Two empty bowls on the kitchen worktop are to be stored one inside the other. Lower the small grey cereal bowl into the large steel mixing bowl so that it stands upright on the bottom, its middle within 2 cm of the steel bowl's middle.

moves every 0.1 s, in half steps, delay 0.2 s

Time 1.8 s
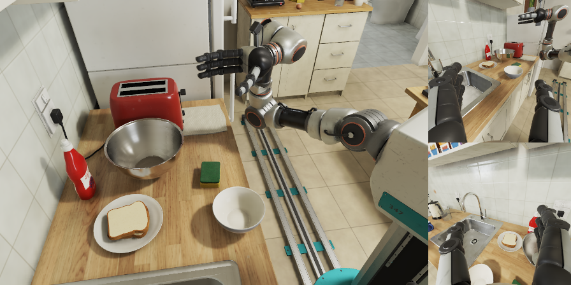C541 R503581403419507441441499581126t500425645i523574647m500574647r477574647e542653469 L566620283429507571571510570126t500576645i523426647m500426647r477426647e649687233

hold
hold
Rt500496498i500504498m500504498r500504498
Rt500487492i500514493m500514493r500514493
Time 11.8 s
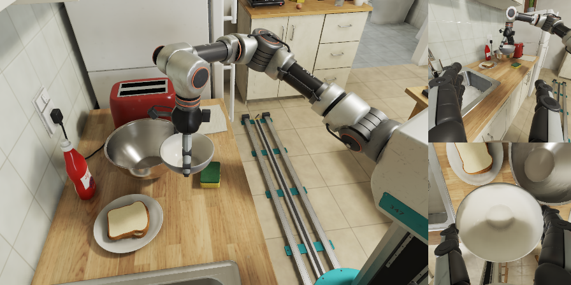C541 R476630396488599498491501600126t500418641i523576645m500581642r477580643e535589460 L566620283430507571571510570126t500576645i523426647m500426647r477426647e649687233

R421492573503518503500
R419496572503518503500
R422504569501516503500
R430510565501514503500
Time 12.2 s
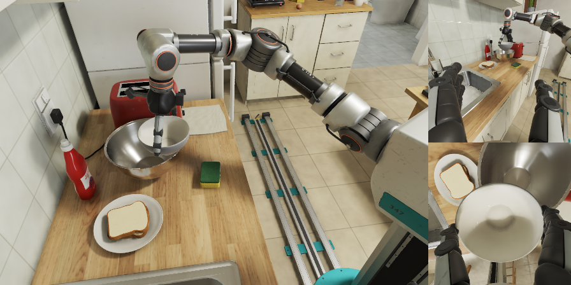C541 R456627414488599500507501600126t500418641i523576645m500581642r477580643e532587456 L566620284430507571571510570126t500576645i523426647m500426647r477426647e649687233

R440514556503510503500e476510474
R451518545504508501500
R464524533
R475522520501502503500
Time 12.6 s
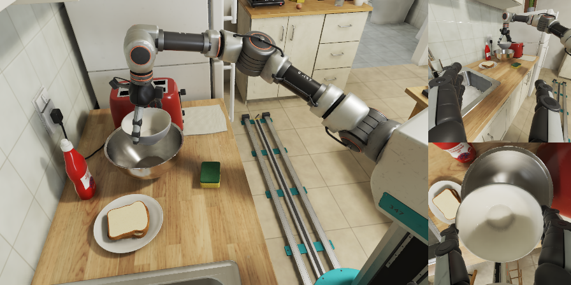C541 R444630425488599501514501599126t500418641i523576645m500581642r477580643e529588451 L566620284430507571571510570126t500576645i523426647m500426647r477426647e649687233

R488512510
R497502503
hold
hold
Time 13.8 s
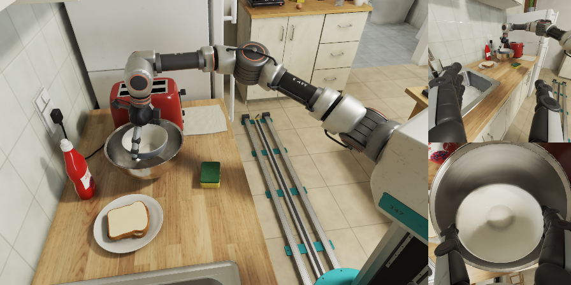C541 R439652429487599502516500599126t500418641i523576645m500581642r477580642e526596452 L566620284430507571571510570126t500576645i523426647m500426647r477426647e649687233

R502544501
R502534501
R503524499
R501516498
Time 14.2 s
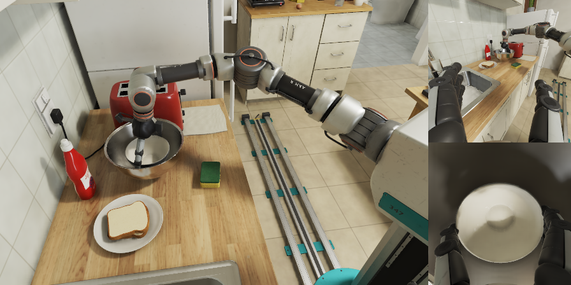C541 R439663429487599503516500599126t500418641i523576645m500581642r477580642e525601454 L566620284430507571571510570126t500576645i523426647m500426647r477426647e649687233

R500508500
hold
hold
R500500500t500512505i500494502m500492503r500495502
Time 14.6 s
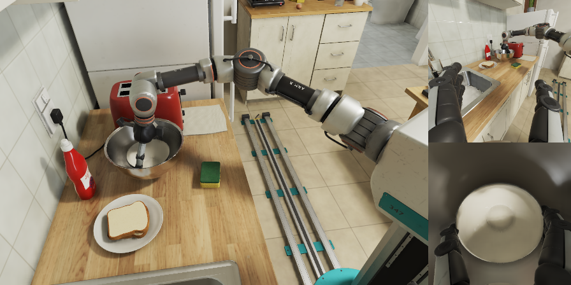C541 R439667429487599502516500599126t500418641i523576645m500581642r477580642e525602454 L566620283430507571571510570126t500576645i523426647m500426647r477426647e649687233

Rt500501500i500500501m500500501r500500501
Rt500499499i500501500m500501499r500501499
Rt500499499i500501500m500501499r500501499
Rt500498499i500501499m500501498r500501498
Rt500498499i500502499m500503498r500503498
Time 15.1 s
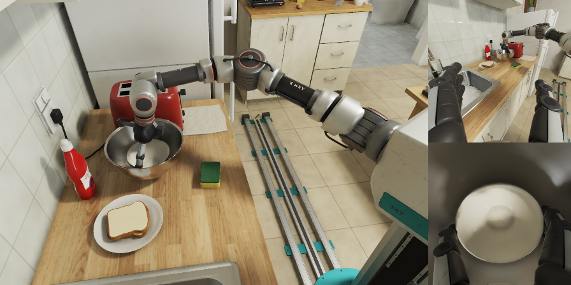C541 R439667429487599502516500599126t500416639i523578645m500583642r477581642e525602454 L566620284430507571571510570126t500576645i523426647m500426647r477426647e649687233

Rt500494496i500510494m500507495r500509494
Rt500496497i500511492m500506496r500508495
Rt500497498i500508494m500502498r500505497
Rm500499500r500501500
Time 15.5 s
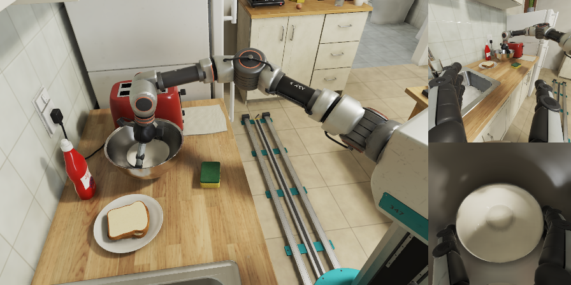C541 R439667429487599502516500599126t500413638i523581643m500586639r477585639e525602454 L566620283430507571571510570126t500576645i523426647m500426647r477426647e649687233

R500494500i500501500m500499501r500498502
R500480500r500498502
R500464500e502494501
R501450498
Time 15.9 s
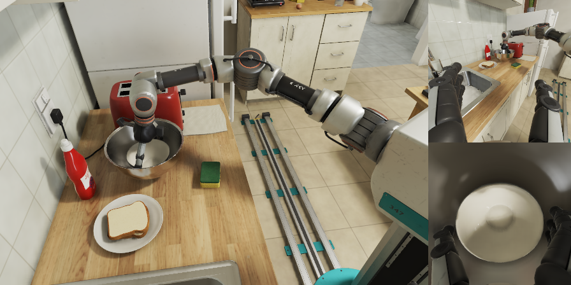C541 R439666429487599502516500599126t500410636i523589637m500588637r477589637e525601454 L566620284430507571571510570126t500576645i523426647m500426647r477426647e649687233

R502440501502500507500i500499500
R502430501504500519500
R504430500505500526500
R503434499505500527500
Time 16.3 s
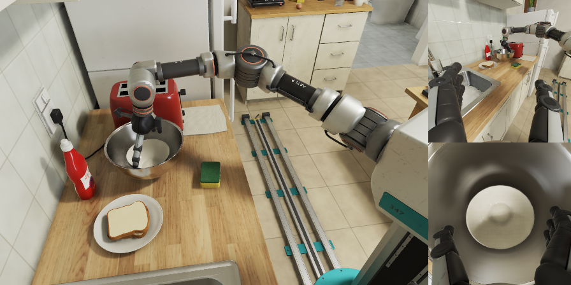C541 R439656429485599503516500599126t500410636i523588638m500588638r477588638e527599455 L566620283430507571571510570126t500576645i523426647m500426647r477426647e649687233

R503442499505500526500
R501448498504500523500
R501454498504500519500e514506518
R502458501503500514500
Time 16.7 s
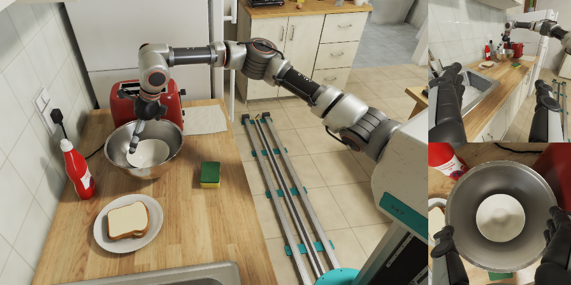C541 R439641429466594506516500599126t500410636i523588638m500588638r477588638e533597462 L566620284430507571571510570126t500576645i523426647m500426647r477426647e649687233

R500470500501500509500
hold
hold
hold
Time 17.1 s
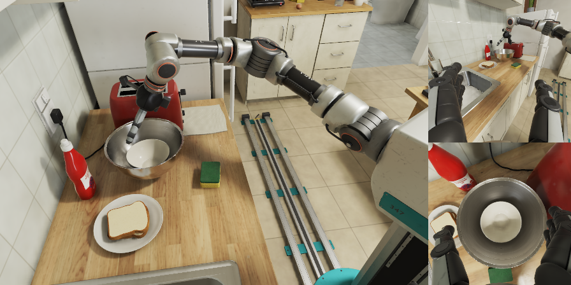C541 R439632429455589507516500599126t500410636i523588638m500588638r477588638e536597465 L566620284430507571571510570126t500576645i523426647m500426647r477426647e649687233

hold
hold
hold
hold
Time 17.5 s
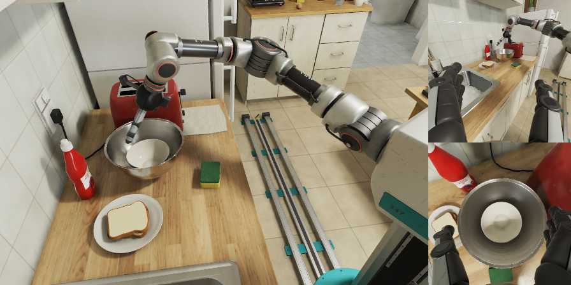C541 R439632429455589507516500599126t500410636i523588638m500588638r477588638e536597465 L566620283430507571571510570126t500576645i523426647m500426647r477426647e649687233

hold
hold
hold
hold
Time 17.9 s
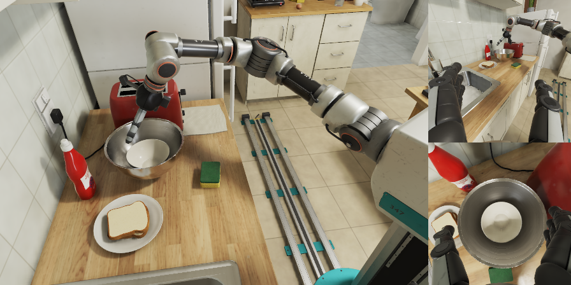C541 R439632429455589507516500599126t500410636i523588638m500588638r477588638e536597465 L566620283430507571571510570126t500576645i523426647m500426647r477426647e649687233

hold
hold
hold
hold
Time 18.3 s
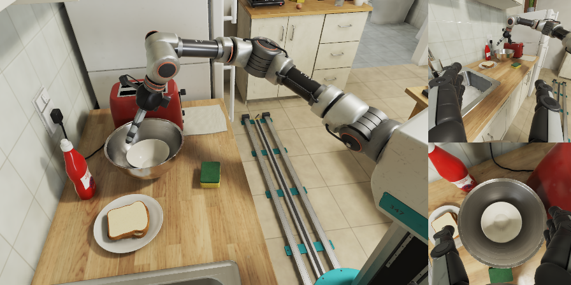C541 R439632429455589507516500599126t500410636i523588638m500588638r477588638e536597465 L566620283430507571571510570126t500576645i523426647m500426647r477426647e649687233

done
